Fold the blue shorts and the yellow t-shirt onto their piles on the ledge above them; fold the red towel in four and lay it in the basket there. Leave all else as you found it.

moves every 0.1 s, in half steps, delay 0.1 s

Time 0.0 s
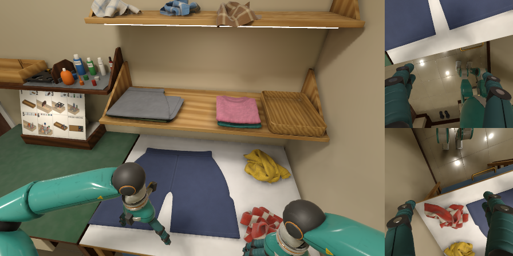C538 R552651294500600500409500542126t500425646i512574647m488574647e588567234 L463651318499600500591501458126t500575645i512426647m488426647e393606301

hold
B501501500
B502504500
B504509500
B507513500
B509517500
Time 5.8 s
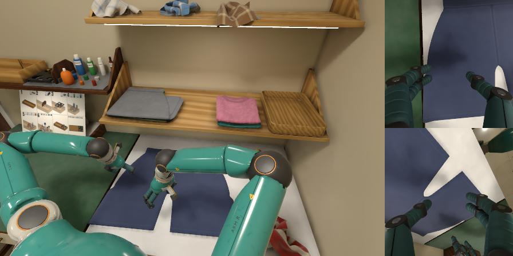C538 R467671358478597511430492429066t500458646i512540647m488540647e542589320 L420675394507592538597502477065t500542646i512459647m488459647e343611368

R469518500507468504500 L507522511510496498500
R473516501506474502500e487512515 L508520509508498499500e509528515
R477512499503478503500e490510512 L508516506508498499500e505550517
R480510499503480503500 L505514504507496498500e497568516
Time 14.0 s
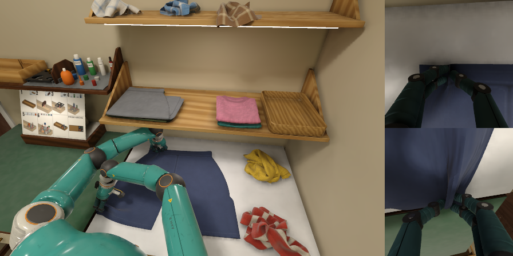C538 R398703371464593491486486402008t500486646i512513647m488508647e482633340 L447704459492593536598514487001t500509646i512492647m488490647e396651390

R500504503t500506499i500499499m500493499 L502500501500500500500m500507500
Rt500507499 Lt500499499i500507499m500507499
Rt500512495i500489496m500490495 L502500501t500491497i500507497m500507497
Rt500521488i500481492m500483490 Lt500481490i500513493m500515492
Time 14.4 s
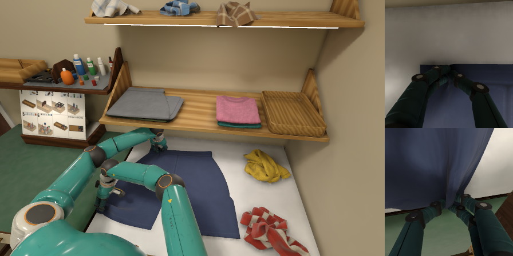C538 R398703371464593491487485402003t500489646i512512647m488505648e482633340 L448704459491593536598514487000t500508647i512496648m488492649e396649391

Rt500529482i500474488m500476486 Lt500472483i500518489m500522488
Ri500477489 Lt500471481i500519489m500525486
Li500517490
hold
hold
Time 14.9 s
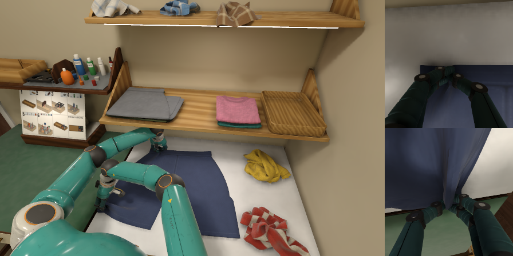C538 R398703372464593491487486402000t500490646i512508646m488504647e482633340 L448704459491593536598514487000t500504645i512503644m488492647e397649391

L500498500t500478486i500511493m500520489
L497494500t500498496i500492500m500502496
L496492502t500517500i500471502m500481499
L496494502t500530501i500467502m500478500
L494498501t500531501m500473500
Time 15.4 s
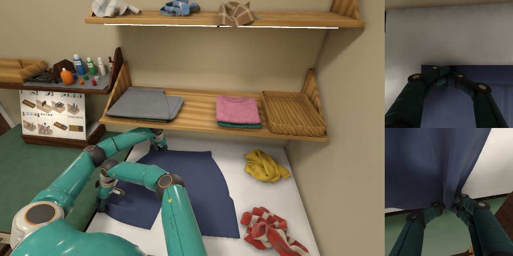C538 R398703371464593491487486402000t500490646i512508646m488504647e482633340 L447703459492593536598514487008t500511644i512488645m488484646e396648391

L492500501498500499500t500519500i500484500m500485500
L492502501500500497500t500507500i500493500m500493500
L492500501m500499500
L492500501500500497500
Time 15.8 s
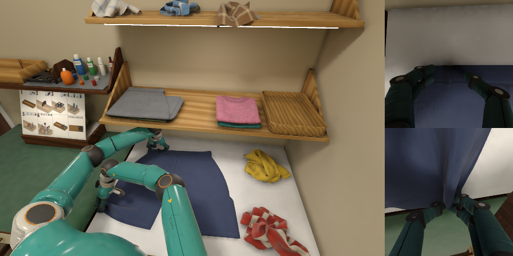C538 R398703371464593491487486402000t500490646i512508646m488504647e482633340 L446703459493593536598513487053t500536645i512466646m488465646e394648391

L490502502
L490502502
L492500501500500497500
L492500501
